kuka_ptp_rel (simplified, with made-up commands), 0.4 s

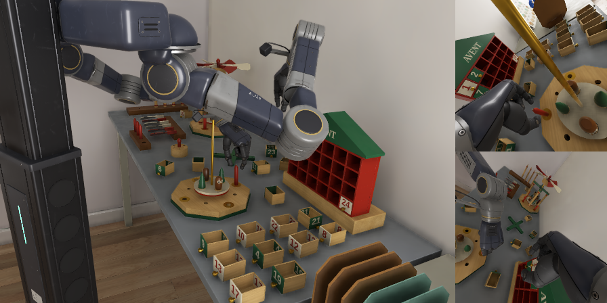R joints 63 73 -54 95 87 -92 -20, 483 -281 312, 0 0 -100, 71 71 0, 22, tips 15 21 124, 15 73 126, 7 43 74, -10 40 66, -21 39 59. L joints 3 63 -82 74 76 -53 -27, 429 -166 103, 4 -4 -100, 2 100 -3, 17, tips 16 -24 124, 15 -69 125, 7 -43 71, -10 -40 62, -21 -39 58. Torso joints 579. Base. Camera -473 -745 568, 77 52 -37, 57 -82 4

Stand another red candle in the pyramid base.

R: GRIP(22.5)
L: PTP_REL {A1 0.20, A2 0.55, A3 0.48, A4 0.69, A5 0.09, A6 -0.82, A7 0.51}
L: GRIP(17.4)
L: SET_ring({ring_x 0.1, ring_y -1.6, ring_z 2.1})
L: SET_little({little_x -0.2, little_y 0.2, little_z 1.0})
